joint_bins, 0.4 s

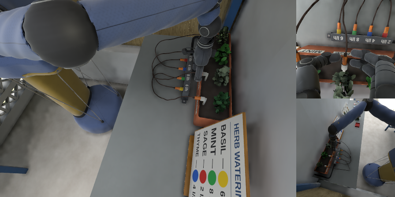R joints 109 24 -119 80 -73 19 62, 907 -171 150, 2 -1 -100, 13 99 -1, 25, tips 0 -24 159, 15 23 160, -15 23 160. Torso joints 668. Base. Camera 770 -655 785, -13 46 -88, 99 9 -10

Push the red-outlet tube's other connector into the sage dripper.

146 154 139 194 137 93 168 57 128 122 128 128 134 128 128 134 128 128 128 128 128
